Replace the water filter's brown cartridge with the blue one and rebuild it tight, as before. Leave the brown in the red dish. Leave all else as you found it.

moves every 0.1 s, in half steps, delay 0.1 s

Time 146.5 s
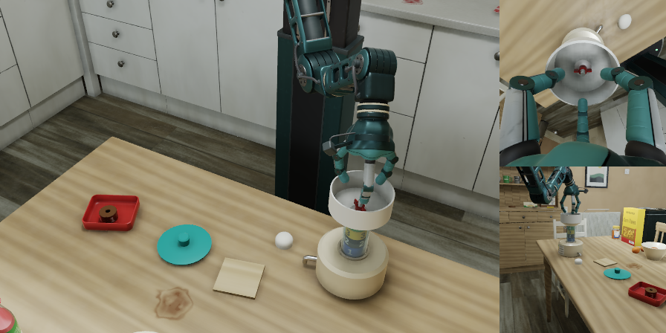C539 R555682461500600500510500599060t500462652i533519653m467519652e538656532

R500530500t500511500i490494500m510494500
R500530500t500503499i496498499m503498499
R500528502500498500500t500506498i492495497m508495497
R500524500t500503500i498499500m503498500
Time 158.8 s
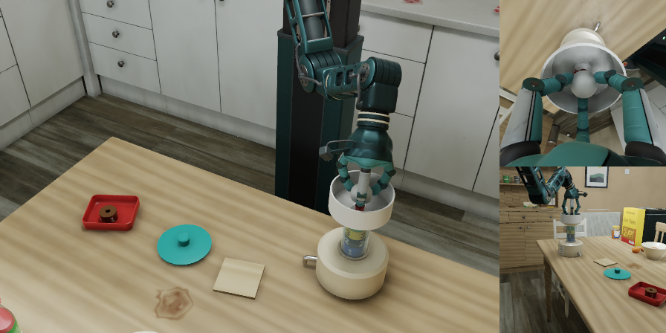C539 R555687460500600500525500597037t500475652i524514652m476514652e539657533

R500520500i476487487m524487487
R500520500i476488488m524487488
R500518500i476488488m524487488
R500520502i476487488m524487488
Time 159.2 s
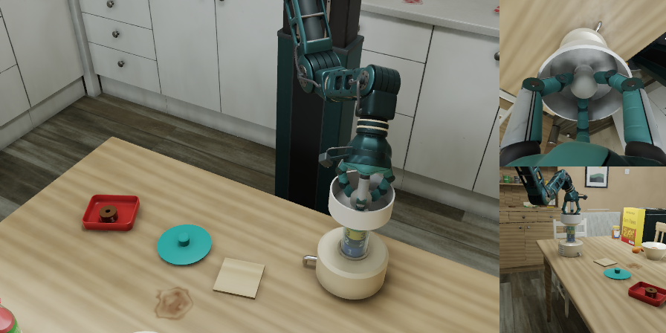C539 R555690460500600500525500597037t500475652i524514652m476514652e539658535

R500526502i476488488m524487488
R500528500i476488488m524488488
hold
hold
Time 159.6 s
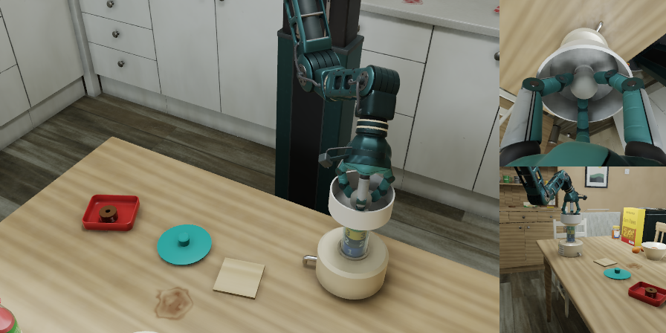C539 R555691460500600499525501597037t500475652i524514651m476514651e538658535

R500516500
R500508500
R500500500
R500494500
R498492500
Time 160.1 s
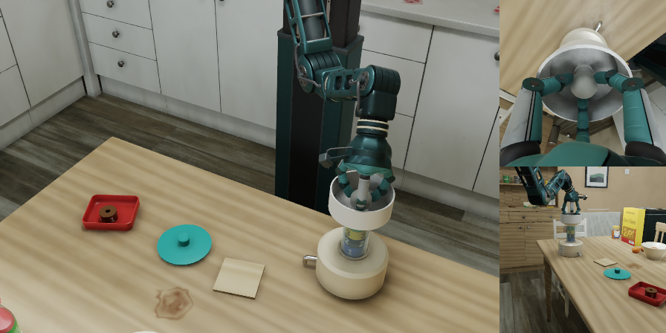C539 R555690460500600500525500597037t500475652i525514651m476514651e539658535

hold
hold
R500496502t500510496i488493495m513493495
R500498500t500500499i499500500m501500500
Rt500499500i501500500m499500500
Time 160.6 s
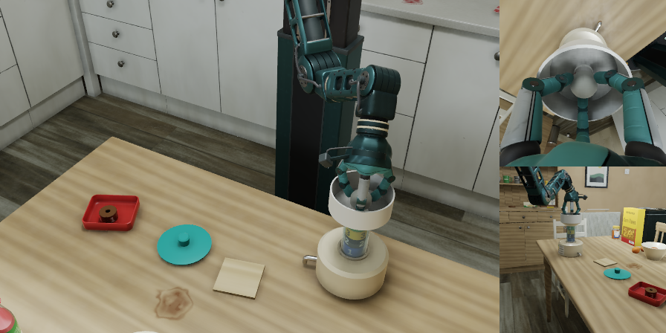C539 R555690460500600500525500597038t500475652i525514651m476514652e539658535

R500496500t500499500i501501500m499501500
R500488502t500499500i501501500m499501500
R500476502t500498500i502501500m498501500
R500464500t500496500i503502500m497502500
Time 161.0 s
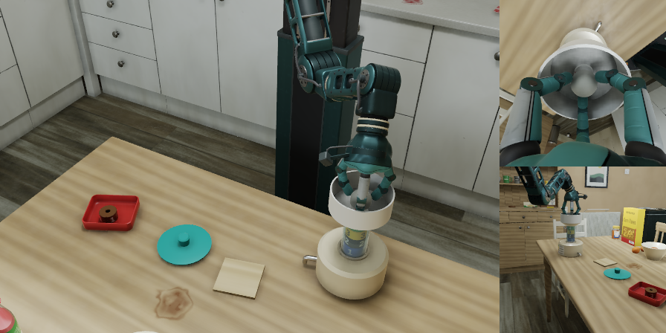C539 R555689460500600500525500597043t500472652i527516652m474515652e539658534

R496456501t500495500i502501500
R483456505500504500500t500496500
R464462509500510500500
R434474515500514500500t500499500
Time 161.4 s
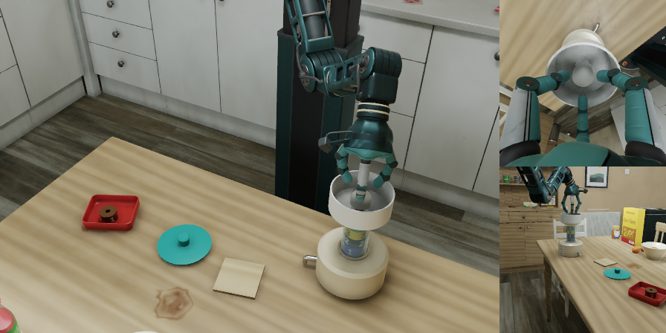C539 R553680461500600500526500597050t500467652i529517652m471517653e539656532

R408488521500514500500
R399502525502514500500
R399512525502514500500t500499500
R402526523500514500500
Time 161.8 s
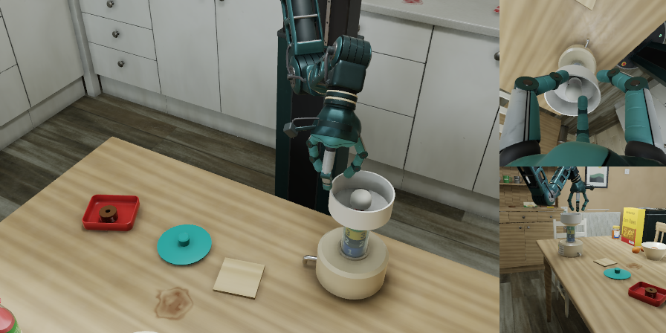C539 R536677465500600500536500593051t500466652i529517652m471517653e531658533

R406540522500516500500
R412552521500516500500
R416560520500514500500
R421564519500514502500
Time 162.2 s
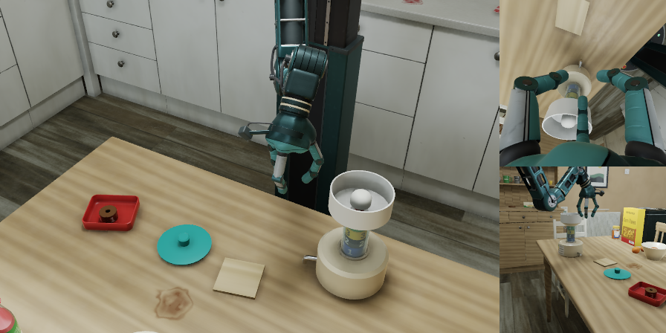C539 R516685470501600500546500589051t500465652i529517652m471517653e522664541

R421566519502514502500
R421566519500514502500
R421566519500514500500
R423568519500514500500
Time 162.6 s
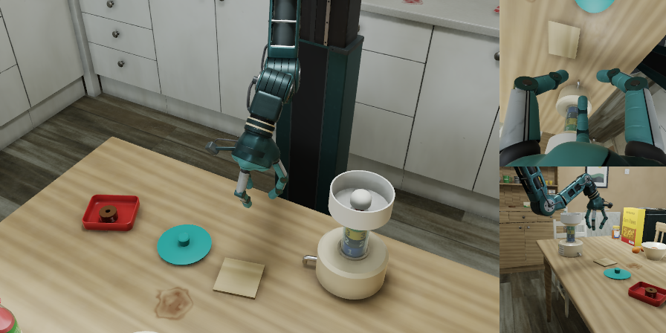C539 R498699474500600500555500583051t500465652i529517652m471517653e516667548

R421566519500514502500
R421566519500514502500
R421566517498514502500
R421566519498514502500
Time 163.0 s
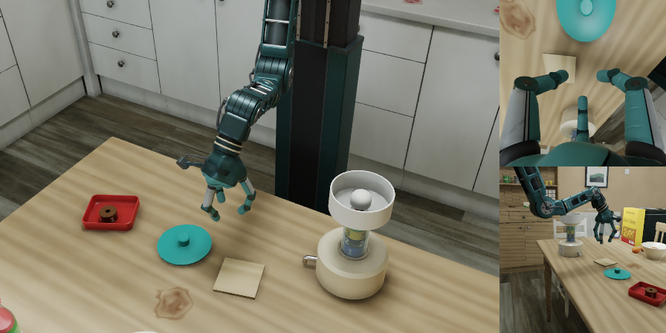C539 R481714478500600501564499577051t500465652i529517652m471517653e512669553

R423566519500514502500
R425564518500514500500
R429560517500514500500
R444546513500510502500
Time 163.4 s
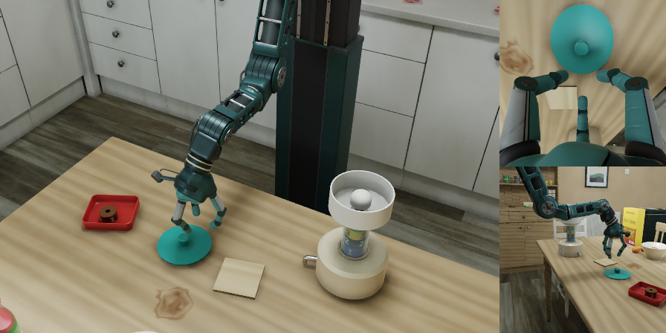C539 R464728482501600500572499570051t500465652i529517652m471517653e506668553

R462530509500506502500
R481514504
hold
hold
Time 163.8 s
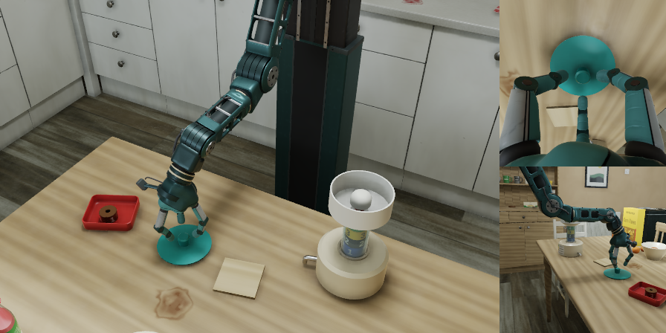C539 R455736484501600500575499566051t500465652i529517652m471517653e502666551

hold
hold
R500518500t500502500i498499500m502499500
R500534500i497498500m504498499
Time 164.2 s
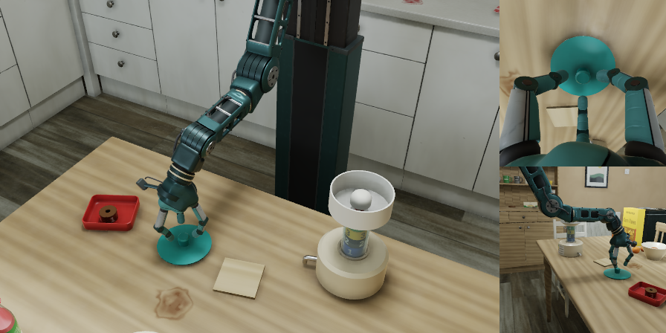C539 R455736484500600500575500566051t500465652i529517652m471517653e502666551

R500538500t500508498i489494497m512493496
R500532500t500501500i499499500m502499500
R502518500t500507499i492495498m508496498
R500506500t500498501i504503502m495503502
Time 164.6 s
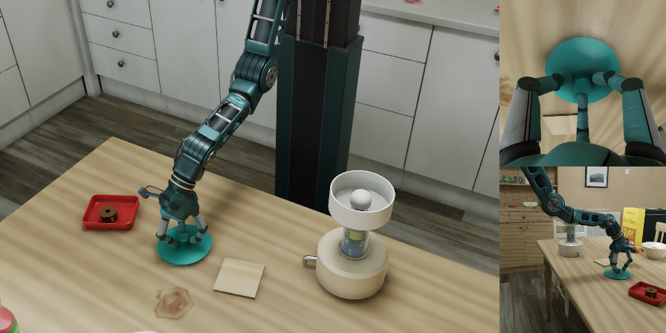C539 R455743484500600500575499566037t500471651i523513651m478513651e501665549

hold
hold
Rt500502501i498499501m502499501
Rt500504500i496497500m504498500
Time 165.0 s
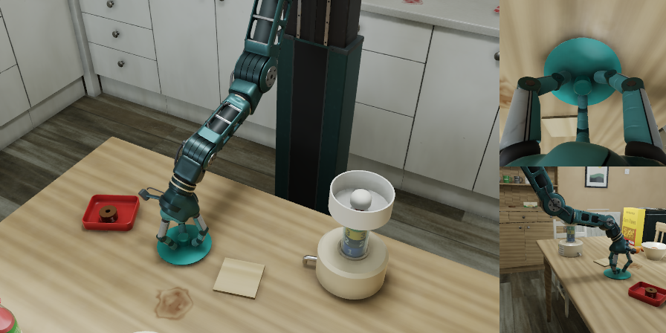C539 R455744484500600500575500566044t500469652i526515653m474515652e501665549

Rt500505500i495497500m505497500
Rt500505500i495497500m505497500
Rt500504500i495497500m504497500
Rt500505500i495497500m505497500
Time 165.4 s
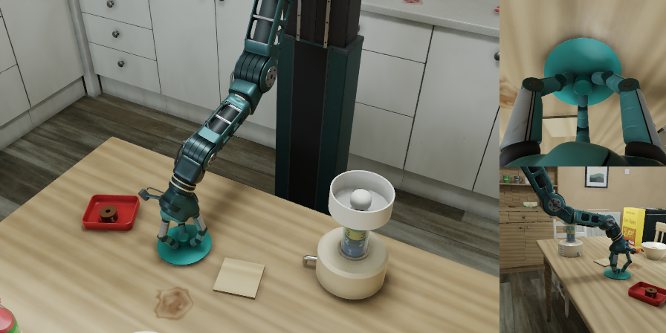C539 R455744484500600500575500566033t500475652i521512653m479512653e501665549

Rt500505500i495497500m505497500
Rt500505500i499499499m501500499
Rt500502499i495497498m505497498
Rt500506497i489494495m510494495
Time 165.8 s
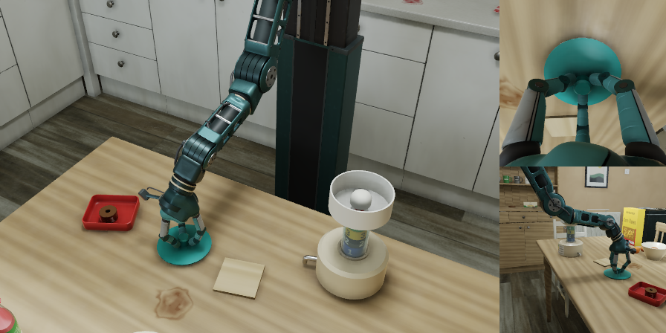C539 R455744484500600500575500566026t500479653i518511653m481511653e501665549

Rt500510495i484491492m515491492
hold
R500498500
R500492500
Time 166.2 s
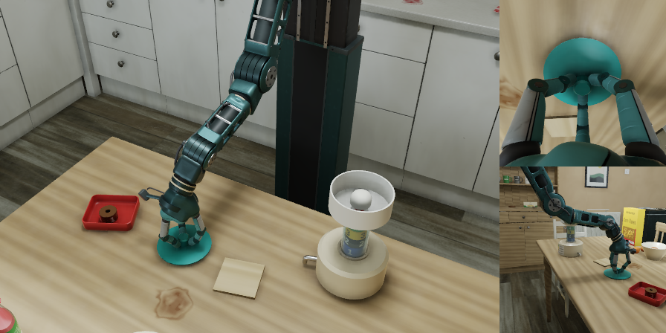C539 R455744484500600500575500566023t500480652i517510653m483510652e501665549

R502480500
R506452499500496500500
R515426497500492500500
R532412494500488500500
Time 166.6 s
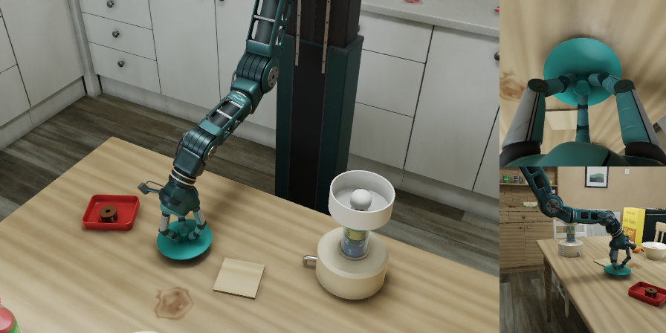C539 R456736484500600500574500567023t500480652i517510653m483510652e502666551

R549410489500486500500
R566416485500484500500
R577422483500484500500
R583430482502486498500
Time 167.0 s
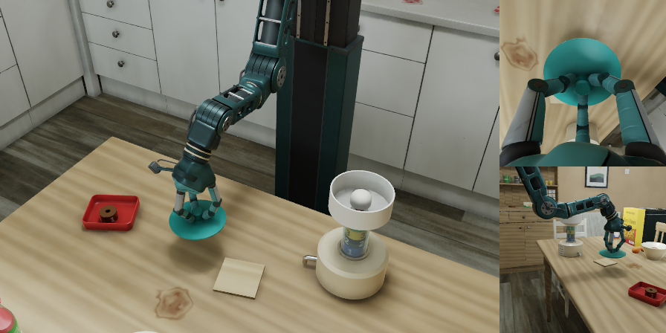C539 R468718481499600499566501575023t500480652i517510653m483510652e507668554

R585432480502486498500
R584432480500486498500
R584432480500488498500
R585432480500488498500
